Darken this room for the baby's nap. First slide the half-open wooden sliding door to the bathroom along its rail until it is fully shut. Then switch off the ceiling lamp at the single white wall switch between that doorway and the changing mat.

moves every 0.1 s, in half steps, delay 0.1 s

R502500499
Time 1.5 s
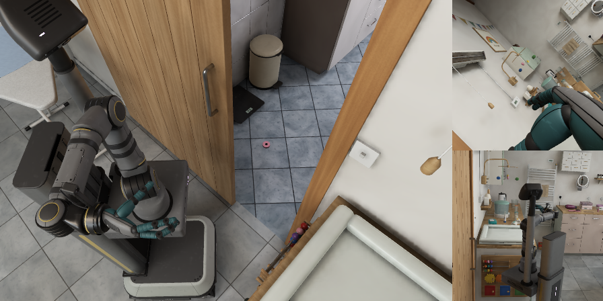C557 R465641313582496558558498418080t513490603i518589604m503590605e416656385

R507502500501498502500
R519508505504494507500
R545522513510486517500
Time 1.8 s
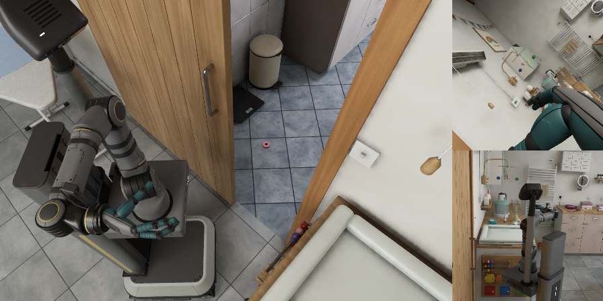C557 R465641313582496558558498418080t513490603i518589604m503590605e416656385

R575540528517478532500e488498488
R603558549519470549500e481498483
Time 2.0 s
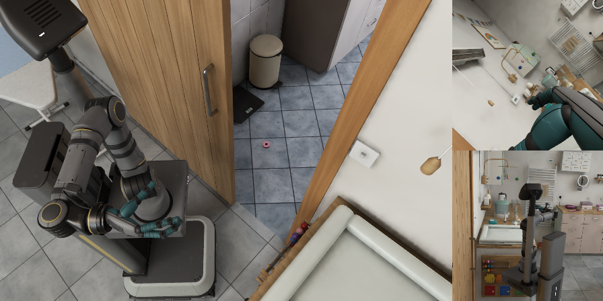C557 R467642314580497560560501420080t513490603i518589604m503590605e416656385

R621576572521462564500e475498477
R629590598515460577500e478496471
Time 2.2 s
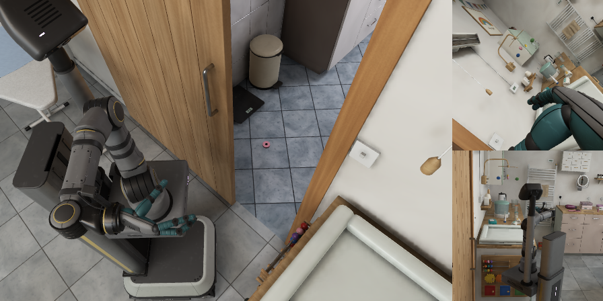C557 R474647317575503566565513425080t513490603i518589604m503590605e415656383

R628602619507458586500e480494466
R619606639493462590500e480494463
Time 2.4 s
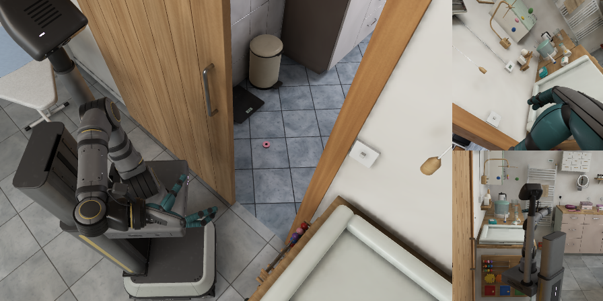C557 R485654325565513575569531435080t513490603i518589604m503590605e413655381

R602604654475464587500e483494459
R585594664455468577500e486496460
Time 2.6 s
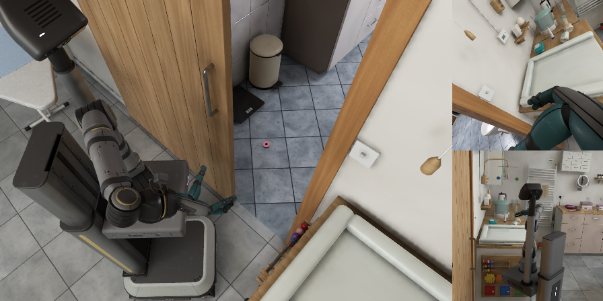C557 R494663336550528582567548443080t513490603i518589604m503590605e411655378

R568578667440472561500e487496459
R553556666431474541500e493496460
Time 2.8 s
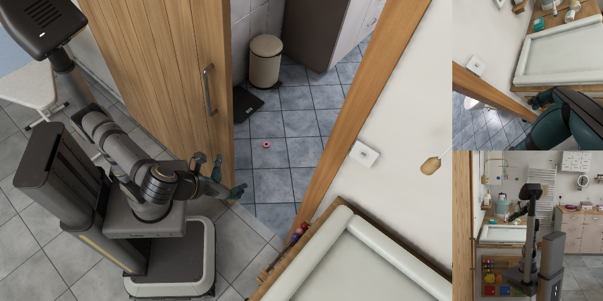C557 R501672350532546583560558444080t513490603i518589604m503590605e410654375

R543530667429474517500e496496461
R532506669431474497500e498496464
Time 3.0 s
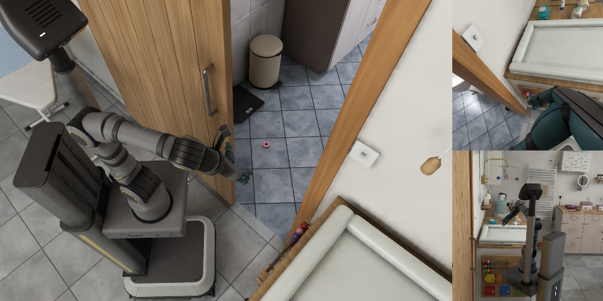C557 R505679363518565574556555438080t513490603i518589604m503590605e409654371

R520486669438472478500e500496468
R508470667450472467500e500498472
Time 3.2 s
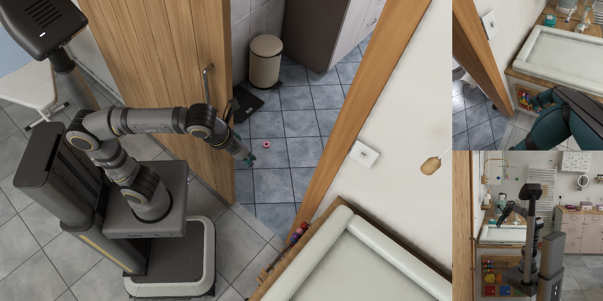C557 R508681377511579560560543433080t513490603i518589604m503590605e409654368

R494458659464472459500e500498477
R484456642476472459500e499500479
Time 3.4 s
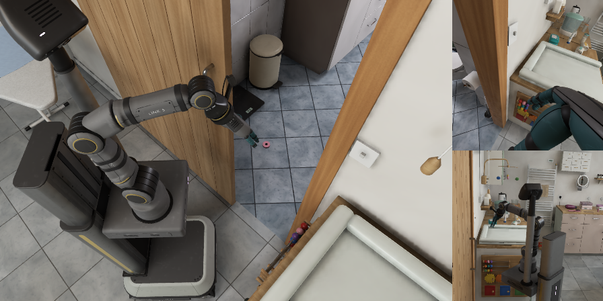C557 R509679391514587548568527432080t513490603i518589604m503590605e409653366

R478458617486476464500e500500484
R479468587491480473500e500500488
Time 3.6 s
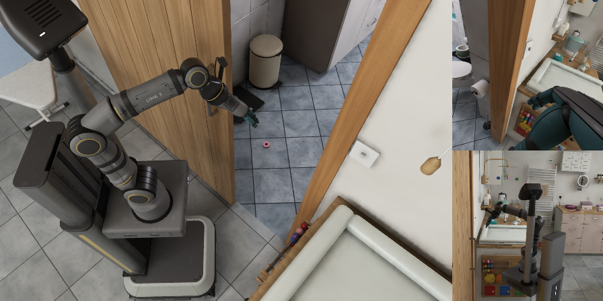C557 R508676403521589542576512436080t513490603i518589604m503590605e409653364

R488478554
R494490525
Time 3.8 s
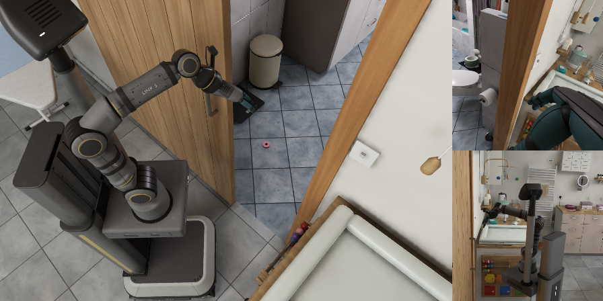C557 R506672412526588540581503441080t513490603i518589604m503590605e409653363

R500496507501498497500
R502500499
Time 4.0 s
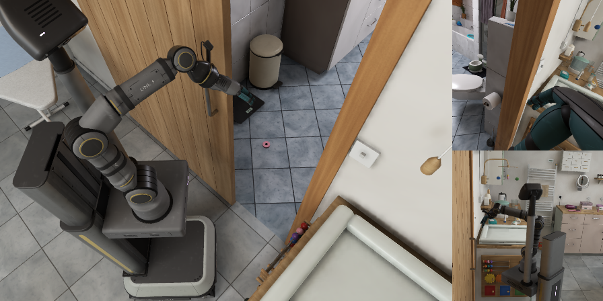C557 R505671415528587540582500443080t513490603i518589604m503590605e410653363

hold
hold
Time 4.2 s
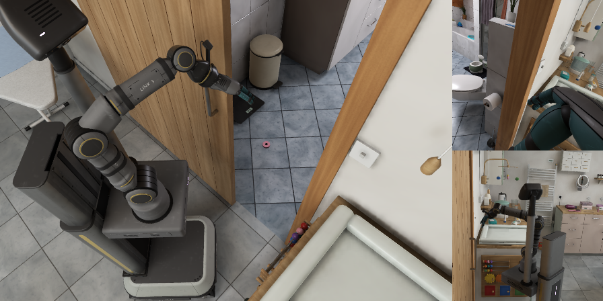C557 R505671415528587540582500443080t513490603i518589604m503590605e410653363

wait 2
R502500496
R504500495
hold
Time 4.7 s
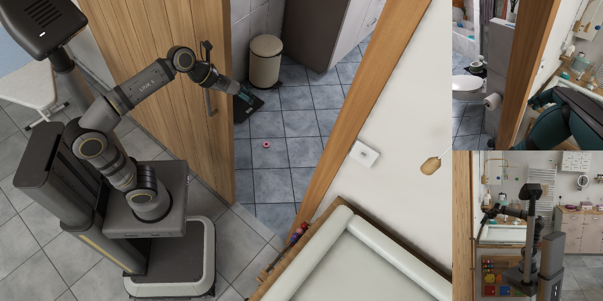C557 R505671415528587540582500443080t513490603i518589604m503590605e409653363

hold
hold
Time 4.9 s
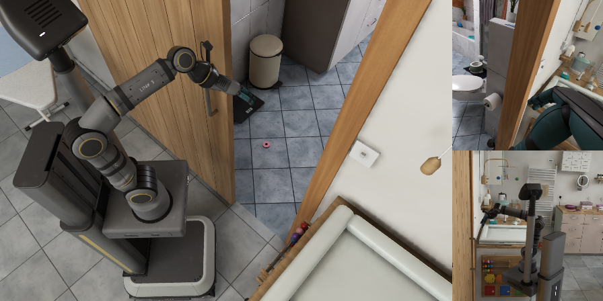C557 R505671415528587540582500443080t513490603i518589604m503590605e409653363

R486504508t500501500i500499500m500499500
R470512520t500506501i500494501m500493500
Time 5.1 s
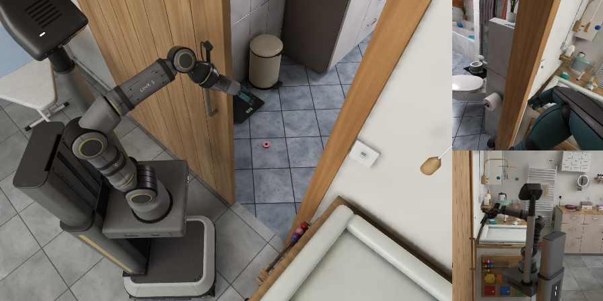C557 R505671415528587540582500443080t513490603i518589604m503590605e409653363

R447520536t500511501i500489501m500488500
R429528549t500515501i500486501m500488500
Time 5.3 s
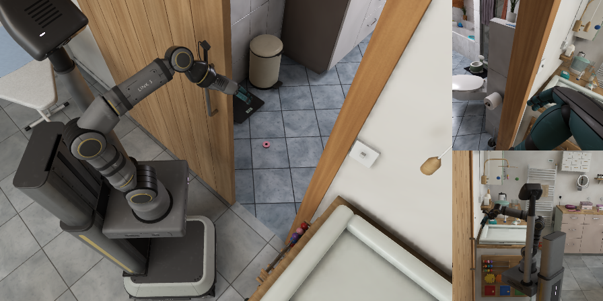C557 R503672417528587541582500443079t513493604i518585605m503586605e408654363

R414534560t500513500i500488500m500488500
R404538566t500502500i500501500m500499500
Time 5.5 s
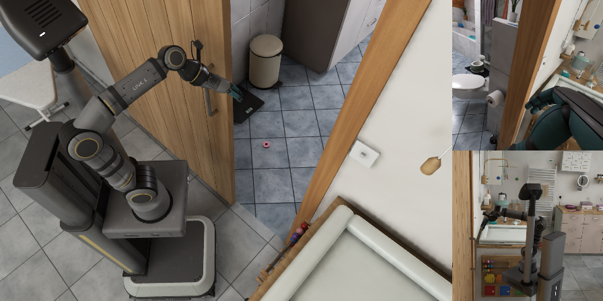C557 R496675421528587540582500443061t513502605i518576606m503578605e406654362

R401540568t500510500i500494500m500495500
R401540568t500503500i500498500m500498500
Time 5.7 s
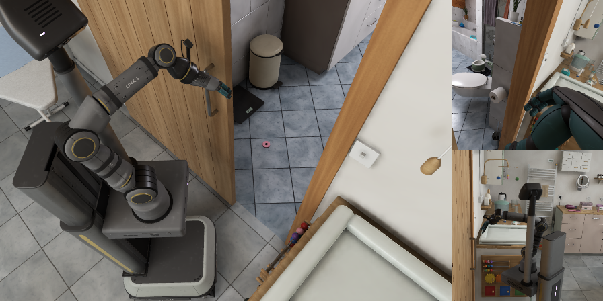C557 R488678427528587540582499443057t513505605i518575606m503575605e403655362

R408536564t500504500m500495500
R418534558t500502500m500499500
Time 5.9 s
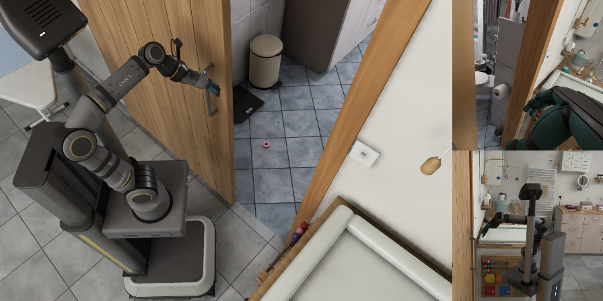C557 R480681432529587540582499443049t513510605i518571606m503572605e401656362

R434526546t501516498i500490499m500495499e500500504
R452520533t500500499i500499500m500498500
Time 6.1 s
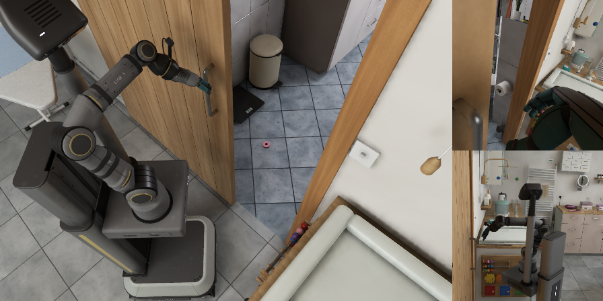C557 R473684437529587540582499443048t513511605i518571606m504571605e399657363

R472510519t500504500i500496500m500496500
Rt499492500i500503500m500500501
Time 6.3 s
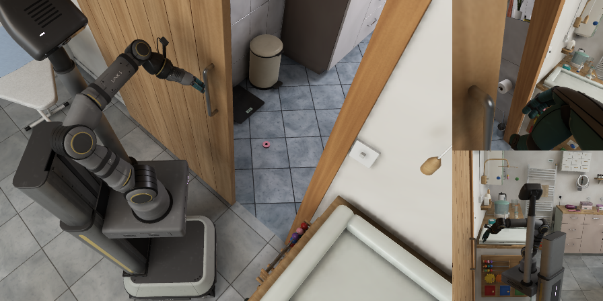C557 R469686440528587540582499443039t513516604i518567605m504569605e400657363

hold
Rt500495500m500501500
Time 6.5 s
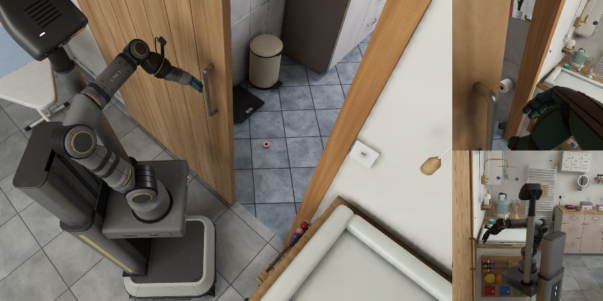C557 R467686441528587540582500443042t513513604i518567605m504568606e400657363

hold
hold
R510506506t500506500i500495500m500495500
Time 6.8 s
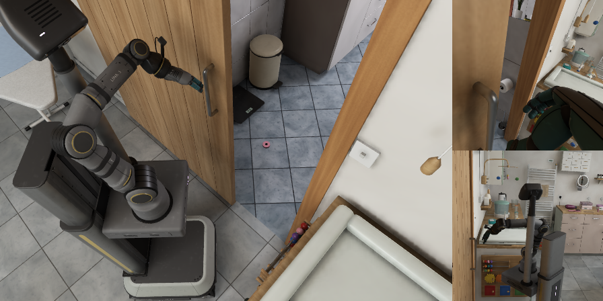C557 R467686441528587540582500443046t513510604i518569605m504569605e400657363

R519514517
R532524530i500495500m500495500
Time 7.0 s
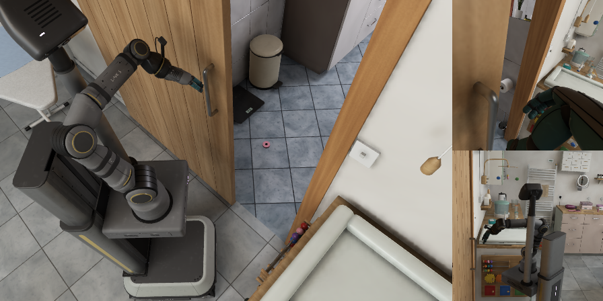C557 R468686441528587540582500443041t513512604i518566605m504566605e400657364

R538530540t500504500i500495500m500495500
R542534545t500504500i500495500m500495500
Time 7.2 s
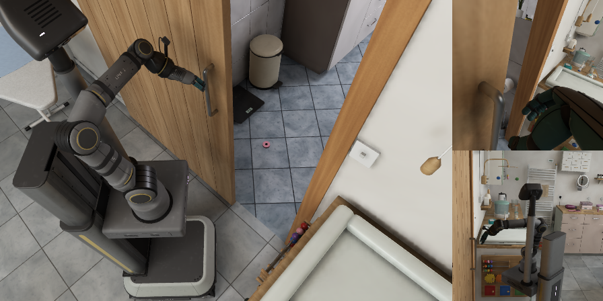C557 R470688444528587540582500443035t513515604i518564605m504564605e402656365

R542534545i500495500m500495500
R536530537t500503500i500495500m500495500
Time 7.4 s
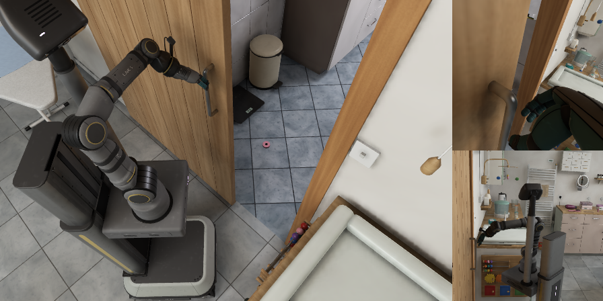C557 R474691448528587540582500443030t513518604i518560605m504560605e407654368

R528522528t500504500i500495500m500495500
Ri500495500m500495500
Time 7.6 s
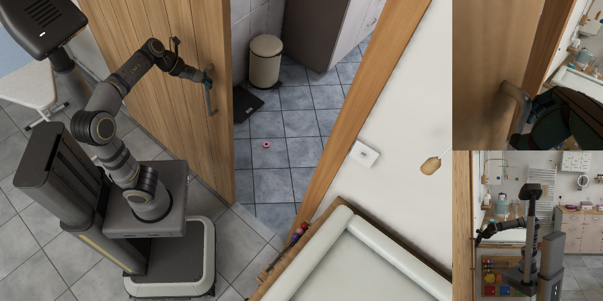C557 R477694451528587540582500443025t513519604i518557605m504557605e412653371

R509504507t500504500i500495500m500495500
Rt500504500i500495500m500495500
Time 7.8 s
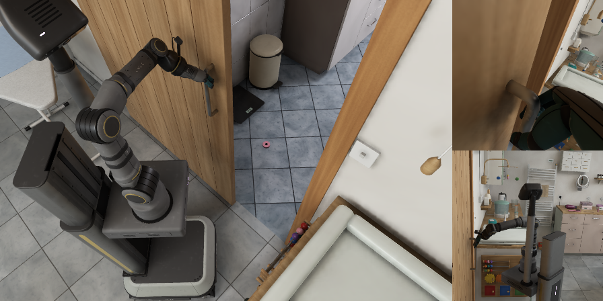C557 R478695452528587540582500443020t513521604i518554605m504554605e415653372

Rt500504500i500494500m500494500
Rt500504500i500494500m500499500
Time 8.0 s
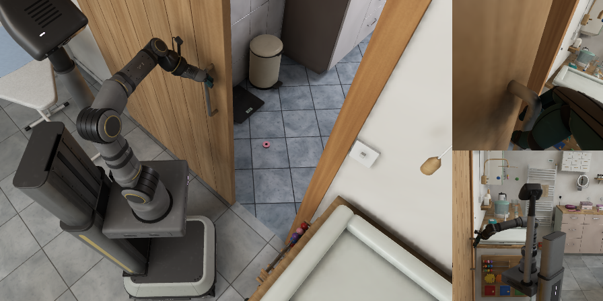C557 R478695453528587540582500443015t513524604i518551606m504552606e416653373

Rt500504500i500494500
Rt500504500i500494500
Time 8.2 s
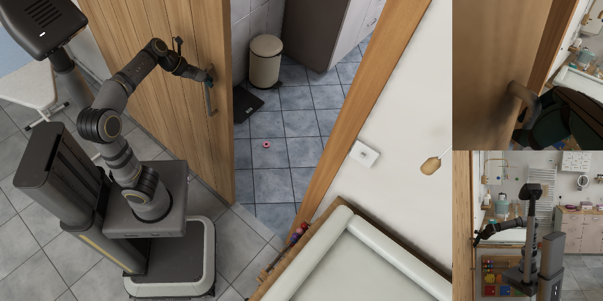C557 R478695453528587540582500443011t513526604i518548606m504551606e416653373

Rt500504500i500495499
Rt500505500i500497499
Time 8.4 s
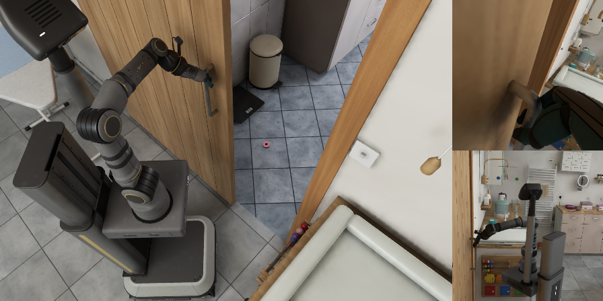C557 R478695453528587540582500443008t513528605i518545606m504552606e416653373

Rt501513496i499489496m500494498
R507500491t502525488i498483491m500489495
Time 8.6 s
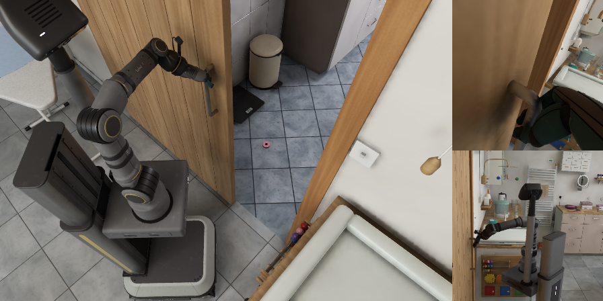C557 R478695453528587540582500443006t513529605i518544606m504552606e416653373

R516498484t502525488i498482491
R527498470t501526486i498483490m501489494
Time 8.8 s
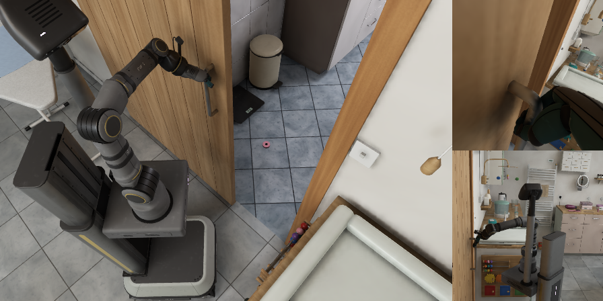C557 R478695453528587541583500443000t515532604i518540604m503549605e416653372

R541498455502502499500t502529483i498484491m501490495
R557498436502504499500t503534480i498482489m501491495
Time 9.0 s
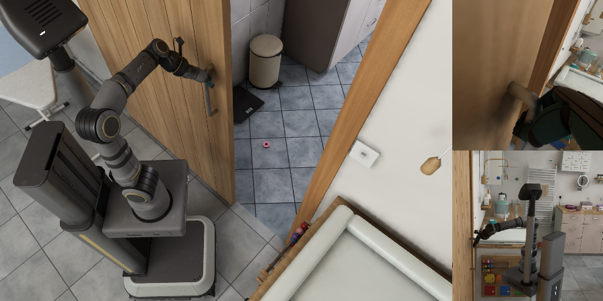C557 R479695452527587541583500444000t515529604i517536602m504546603e415653372

R579498417502506499500
R599496396i499487491m500496498
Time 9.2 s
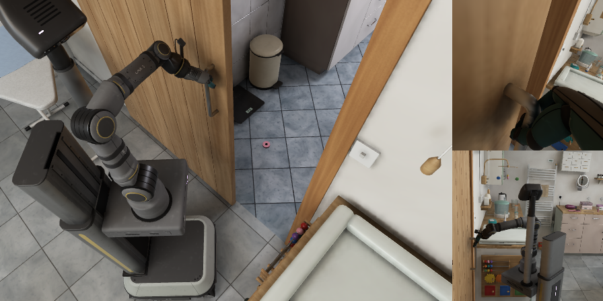C557 R481695451528586542583500444001t516524605i517532601m504541601e413653371

R615498379503508501500t502541479
R622498372503508501500
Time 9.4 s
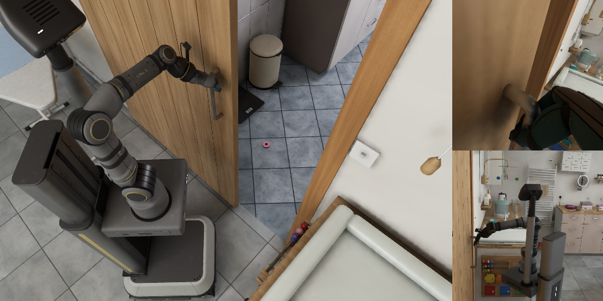C557 R488695445529586541583499443001t516523605i517531601m504540600e411653370

R622498372503508501500
R616498378503506501500
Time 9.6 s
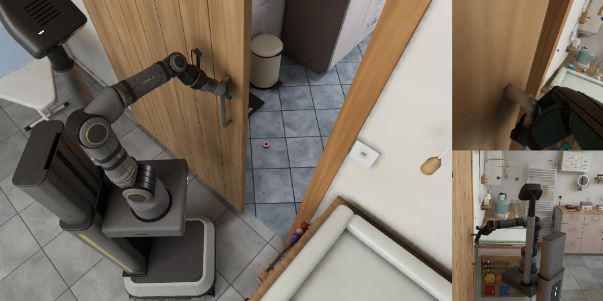C557 R497695435530586541581499442000t516524604i517532601m504541601e410654369

R610498384504504500500
R608498388504504500500
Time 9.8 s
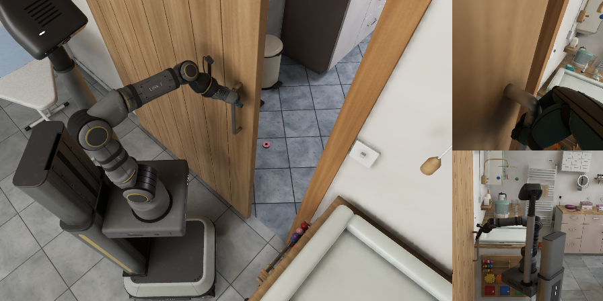C557 R506695427531586541580499441000t515525604i517533601m504542601e411653368

R609498385504506500500
R614498382
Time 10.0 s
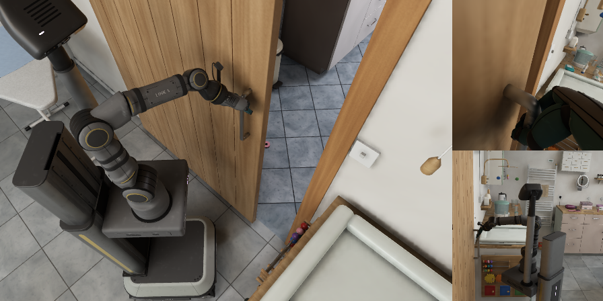C557 R513695420532585542580500440000t515525604i517532601m504542601e412653368

R618498377504506500500
R620498376504506500500
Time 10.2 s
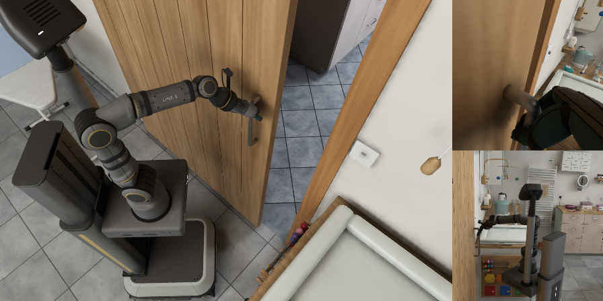C557 R521695413533585542580499439000t514525604i517532600m504542601e416652367

R618498377503506498500
R610500384503506498500
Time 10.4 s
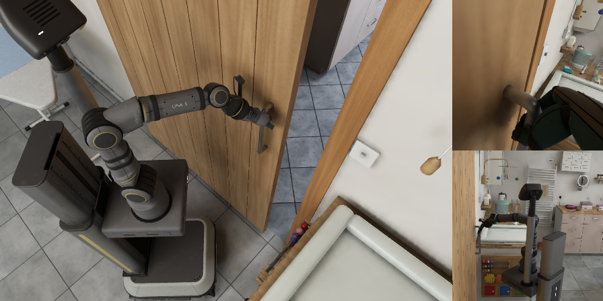C557 R530695404534584542579500438000t514525604i517532600m504542601e420652367

R602500394
R589500406503506501500
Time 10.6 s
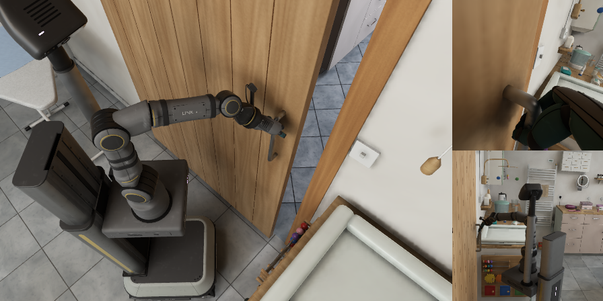C557 R538695396535584542578499437000t513526604i517532600m504542602e425651366

R577500418503504501500
R565500429503504501500
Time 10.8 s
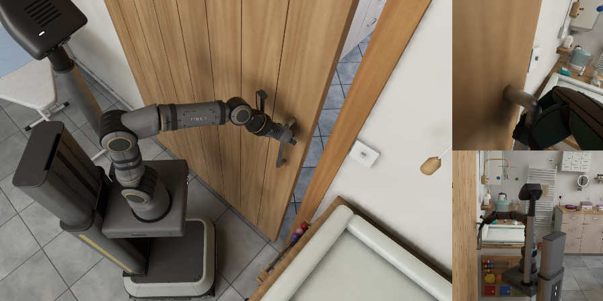C557 R545695390535583542577499436000t513526604i517532600m504542602e430651365

R553500441
R543500451
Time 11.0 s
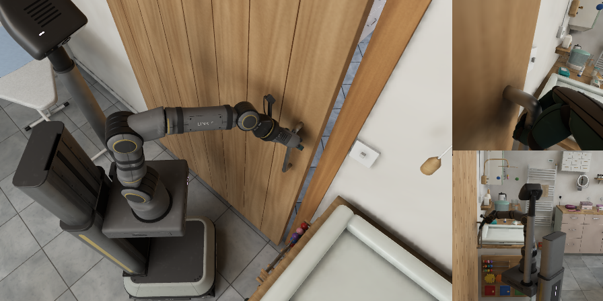C557 R549695386536583542577500436000t513526604i517532600m504542602e434652364

R532500460
R526500466
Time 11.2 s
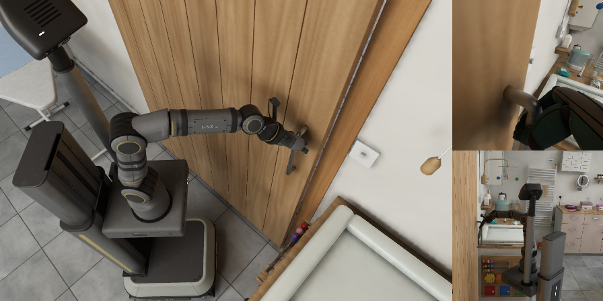C557 R552695383536583543577500436000t512526604i517532600m504542602e437652363

R524500470
R524500470
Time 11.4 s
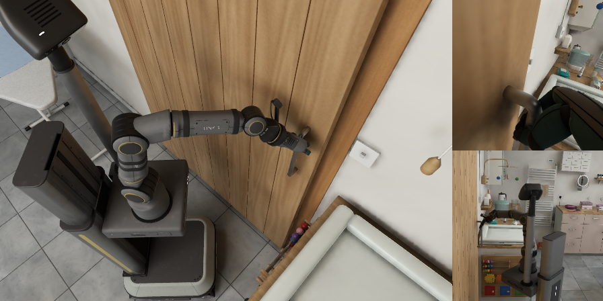C557 R553695382536583542577500436000t512526604i517532600m504542602e438652363

R525500467
R526500469
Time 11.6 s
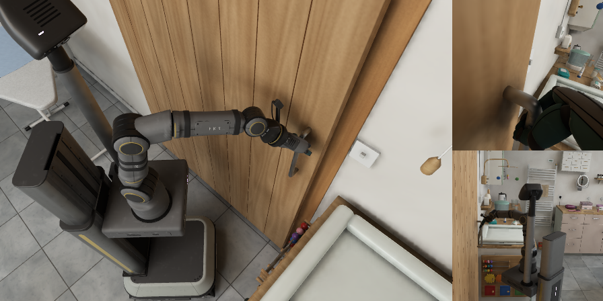C557 R554695382536583542577500436000t512526604i516531600m504542602e439652363

R520500472
hold
